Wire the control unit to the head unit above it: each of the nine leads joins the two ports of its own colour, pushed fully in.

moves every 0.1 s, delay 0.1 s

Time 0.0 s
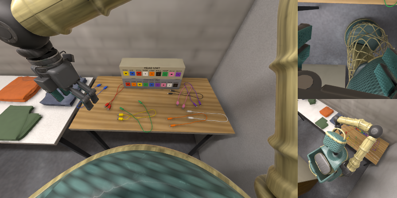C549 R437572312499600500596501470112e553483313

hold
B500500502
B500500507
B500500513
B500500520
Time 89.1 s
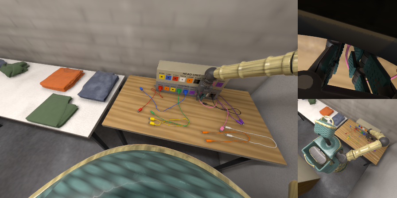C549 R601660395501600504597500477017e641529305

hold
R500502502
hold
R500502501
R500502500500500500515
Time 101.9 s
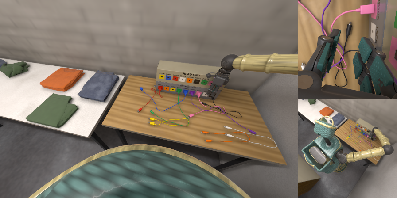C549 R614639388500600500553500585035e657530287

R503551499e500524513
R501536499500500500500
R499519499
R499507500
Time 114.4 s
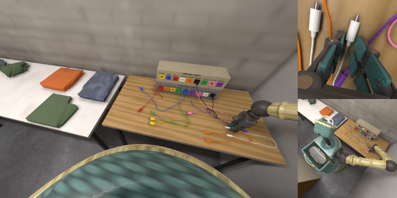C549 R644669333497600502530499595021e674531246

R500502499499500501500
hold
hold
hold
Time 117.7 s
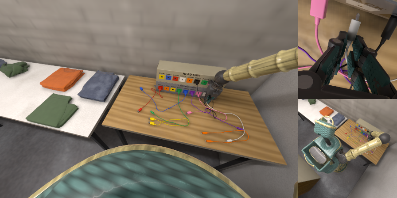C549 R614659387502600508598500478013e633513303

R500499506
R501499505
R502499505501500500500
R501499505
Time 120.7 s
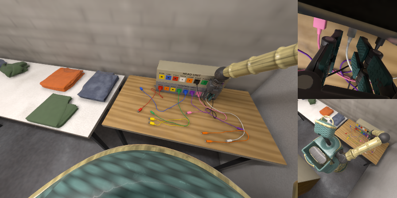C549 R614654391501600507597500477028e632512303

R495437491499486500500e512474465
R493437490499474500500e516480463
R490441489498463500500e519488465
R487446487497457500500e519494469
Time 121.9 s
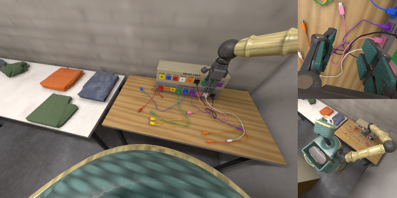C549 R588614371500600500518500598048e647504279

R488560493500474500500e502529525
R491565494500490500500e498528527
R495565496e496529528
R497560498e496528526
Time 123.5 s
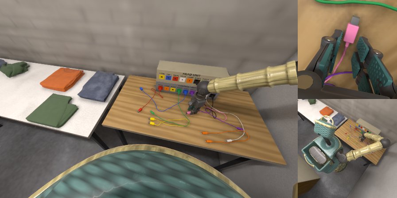C549 R583667367501600500479500598028e644529302

R500505500
hold
R499500499500500500472
hold
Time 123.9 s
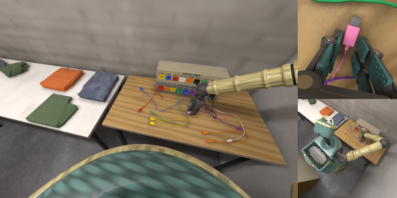C549 R583670367501600500480500598028e645532303

hold
R500500500
hold
hold
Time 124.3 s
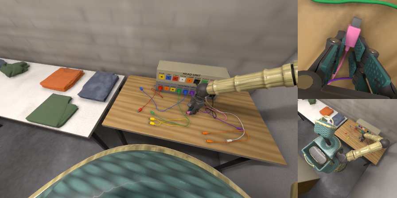C549 R583670367500600500480500598017e645532303

R500492500
R500481500
R499464500e504481485
R500449501e506475478
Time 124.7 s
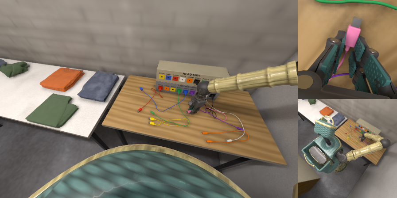C549 R583666367500600500480500598017e645529301

R501438501499501500500e507471473
R502434500499502500500e506470471
R505434501499508500500e504469470
R508437502499516500500e502471472
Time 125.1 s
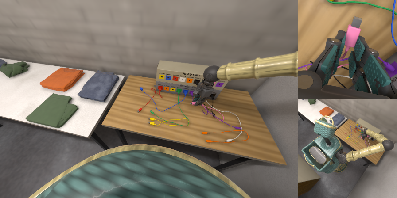C549 R584637367500600500482500598017e648517290

R512446503500531500500e499472474
R517456504500544500500e495472478
R525469505500550500500e495477481
R533481507500551500500e496482484
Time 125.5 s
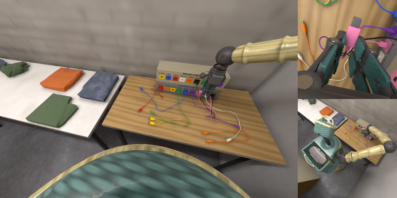C549 R590616369500600500534500594017e648505279

R538497510500551500500e495489493
R538510515500551500500e492493503
R532518521500551500500e487496515
R525522526500550499500e483498524
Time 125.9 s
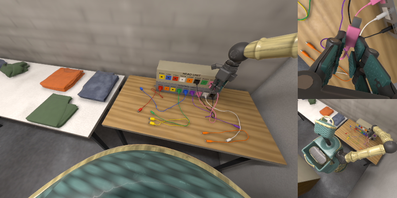C549 R606616374499600501590501543017e645499275

R518525529501545499500e480501531
R512525529501539499500e480504532
R507521523501524499500e486508526
R504515516
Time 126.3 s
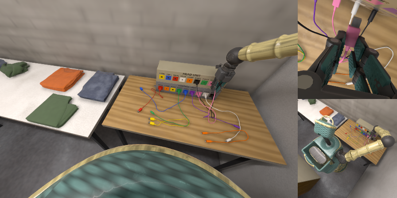C549 R614626386500600501598500481017e638501287

R501507508501501500500
hold
hold
hold
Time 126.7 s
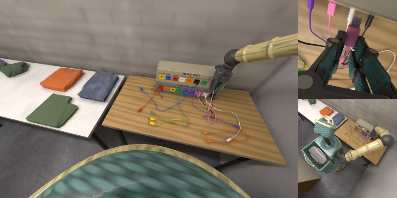C549 R614629389500600502598501478017e636503292

hold
R499500500
R498499500
hold
hold
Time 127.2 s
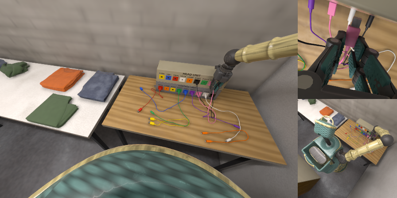C549 R614629389500600502598501479017e636503292

hold
R500500500
R500500502499501500500
R500501505
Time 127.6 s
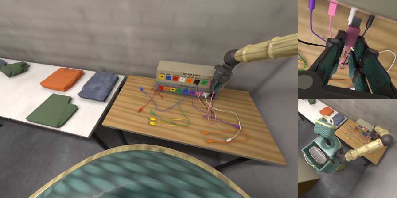C549 R614629389500600501598501478017e636503292

R500501506500501499500
R501500506
R501498506
R500499506
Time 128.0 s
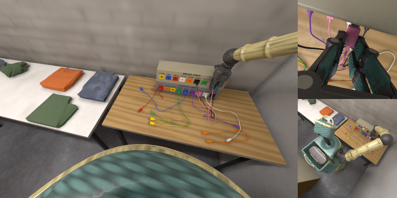C549 R615629391500600501597500477017e635504294

R501501506
R501500507
R502500507
R502500508
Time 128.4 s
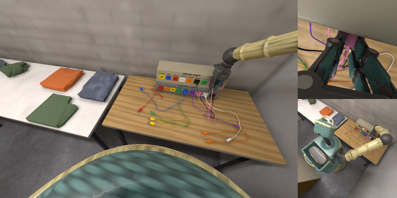C549 R615629393500600500597500477017e634504295

R502500509
R502500511
R502500511
R503501512
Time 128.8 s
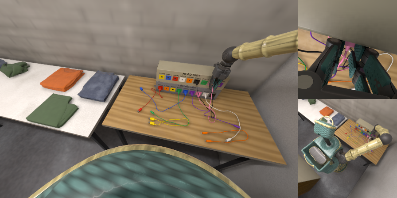C549 R615629395500600499597500477017e634506297

R503501515
R504501517
R501502503500500500500
R501502503502500500500
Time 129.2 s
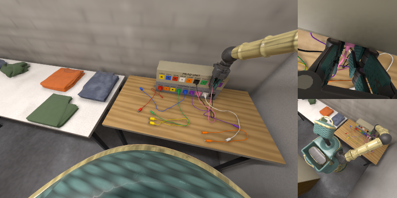C549 R615629396500600498597500478017e634507299

hold
R500501504501500500500
hold
R501501504
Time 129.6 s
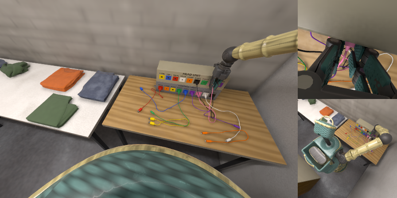C549 R615629395500600499597500477017e634505297

R501501503502500500500
R500501501
R500501500501501500514
R500500499
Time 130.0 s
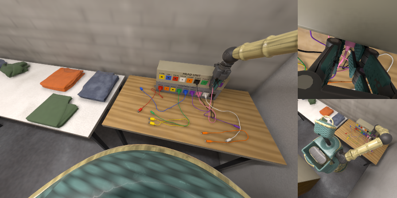C549 R615629394500600500597500477017e634505296

hold
R500499499
R499496498
R498489496
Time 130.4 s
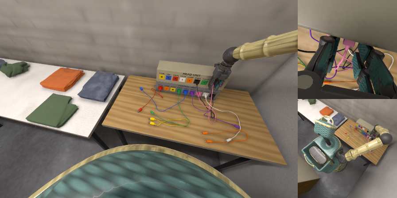C549 R615629394500600500597500477031e634504296

R500482490500502500500
R507478475500513499500e504479474
R515481461500525499517
R523497454500535500500
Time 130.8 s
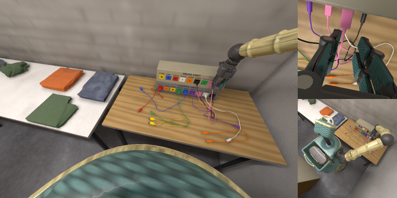C549 R617622386501600501593499464031e635499289

R528514454500540500500
R531526455500539500500e501488483
R532530456500537500500e503493487
R531532457500538500500
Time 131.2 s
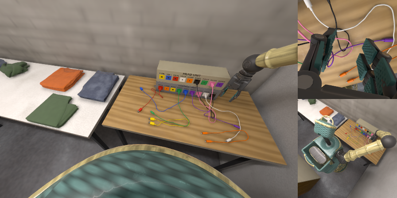C549 R630629366501600501559500419048e635490278

R530532459499541500500
R527534462499543500500e493499508
R526536464499543499500e494504513
R524539467500541499500e494509519
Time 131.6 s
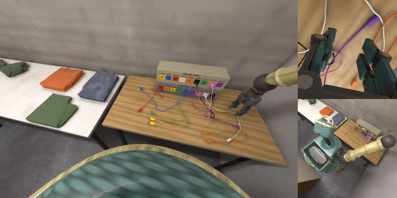C549 R643644349500600500500500400048e634488278

R520539473500536499500
R511532484500522500500
R504522493500510500500
R500511498
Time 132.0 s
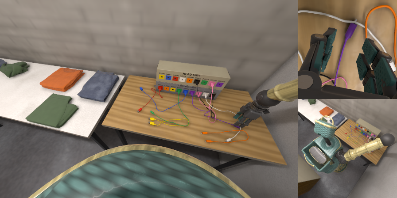C549 R650659339500600500457500410048e633494285

hold
hold
hold
R498501501500503500475
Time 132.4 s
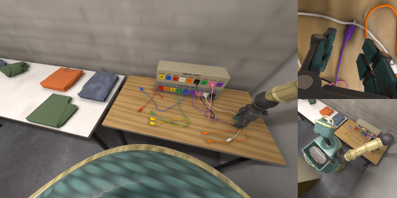C549 R650661339500600500456500410048e633495288

R497503503500506500500
R495508504500508500500
R494512504500509500500
R497516503500506500500
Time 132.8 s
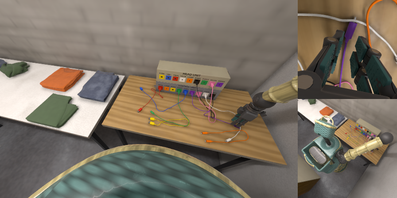C549 R648663340500600500448500415023e631496290

R499516502
R500513500
R500508500
hold
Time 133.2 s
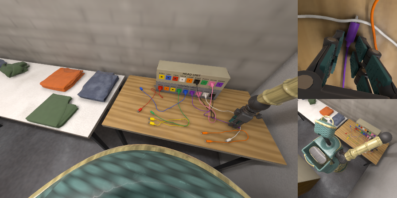C549 R648669341500600500445500417023e631501295

hold
R499500500500500500477
hold
hold
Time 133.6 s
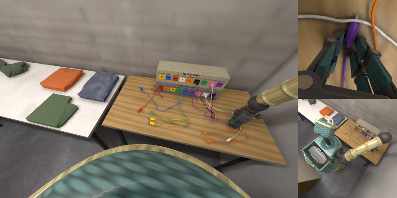C549 R648670341500600500445500417019e631502296

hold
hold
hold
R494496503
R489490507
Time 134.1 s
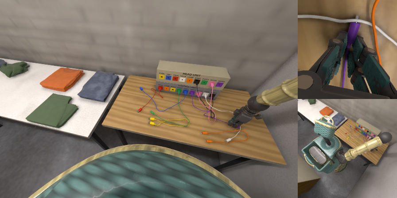C549 R648670341500600500445500417013e631502296

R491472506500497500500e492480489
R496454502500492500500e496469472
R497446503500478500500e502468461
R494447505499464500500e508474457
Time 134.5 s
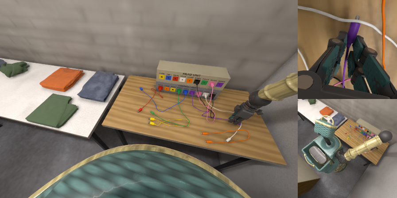C549 R645659343500600500449500414014e628494290

R490450511499458500500e512480459
R487452517499456500500e513487463
R482456522500456500500e513494471
R478461526500457500500e513500479
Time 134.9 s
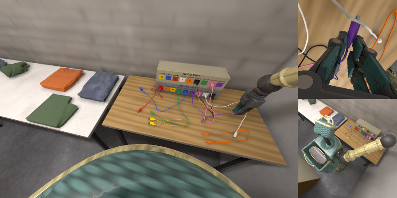C549 R641636347501600500506500400013e632484273

R475468532500456500500e513506491
R474476537500456500500e513513502
R478487543500456500500e513521514
R484498547501457500500e513528524
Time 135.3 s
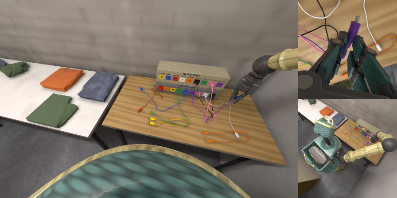C549 R630622361501600501567499425013e637486269

R492512546501463501500e512533530
R499521541501471501500e510534530
R502522530501483500500e506527524
R502515518
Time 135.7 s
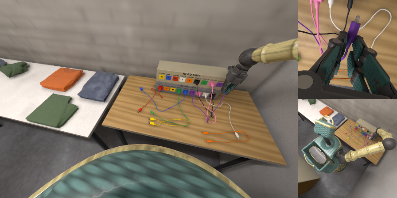C549 R626625380500600501596500472013e641499281

R501507508
hold
hold
hold
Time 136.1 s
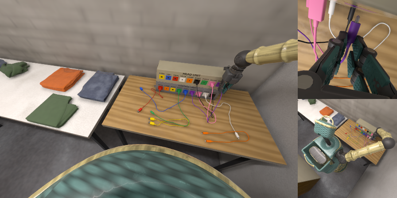C549 R627629385501600502597500477013e642504286

hold
hold
R499499501
R499500502500499500500
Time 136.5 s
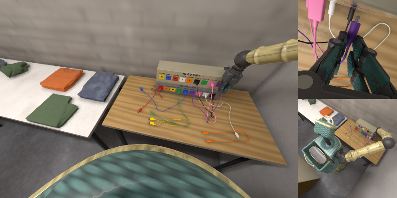C549 R627629385501600502597500477013e642504286

R499500504
R500500505
R500500506
R500500506
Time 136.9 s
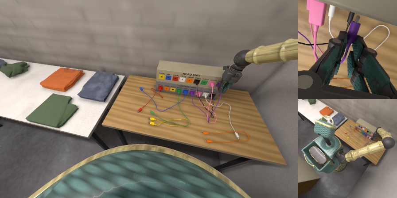C549 R627629387501600502597500478013e641504287

R500499505
R500499507
R501500508
R501500511
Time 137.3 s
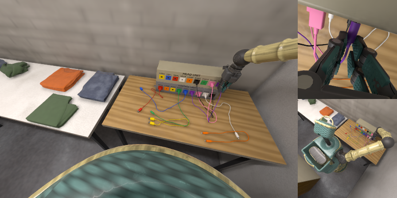C549 R627629389500600501597500478013e641505289

R502500510
R502500510
R502501511
R502501512
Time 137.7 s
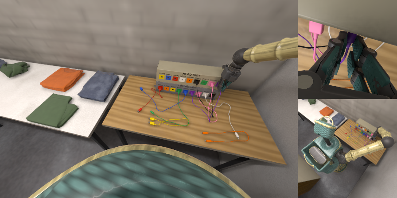C549 R628629391500600500597500478013e640506291

R503501514
R503501516
R500502503501500500500
hold
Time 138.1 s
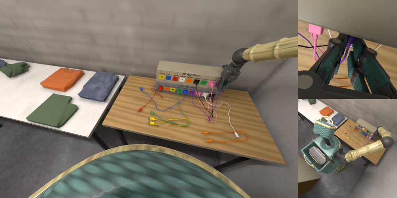C549 R628629391500600499597500478013e640507293

hold
hold
R500501503
hold
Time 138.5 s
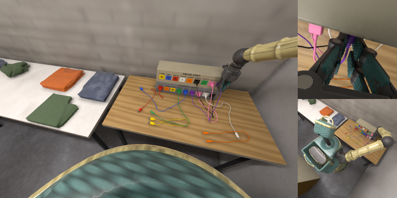C549 R628629390500600500597500477013e640506291

R500501502502500500500
hold
R500501500502500500515
hold
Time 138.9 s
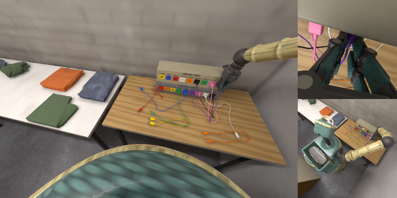C549 R628629390500600501597500478013e640506290

R499500499
R499498499
R499495498
R498488496
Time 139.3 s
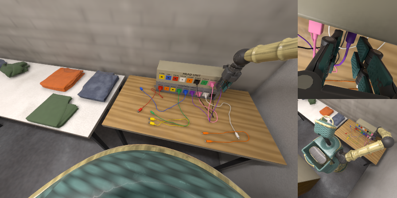C549 R628629390500600502597500478028e640505289

R496482490500497500500
R491478474499488500500e509487473
R486480459499478500520e516486462
R482493449500471500500e519491459
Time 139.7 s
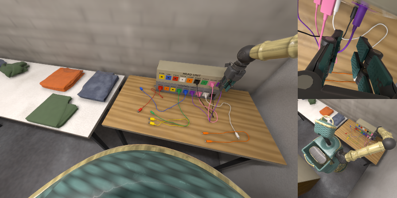C549 R625621382500600502599500490028e642501282

R480507445500468500500e521499462
R480518445499466500500e522506466
R480522446499466501500e521509471
R480526446499466501500e520511474
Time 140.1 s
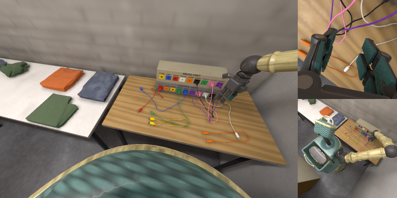C549 R617625358500600502593499538048e650499265

R481527446499466500500e518513477
R482528447499466500500e517514480
R481529449499467500500e515514484
R481532450499467500500e513514490
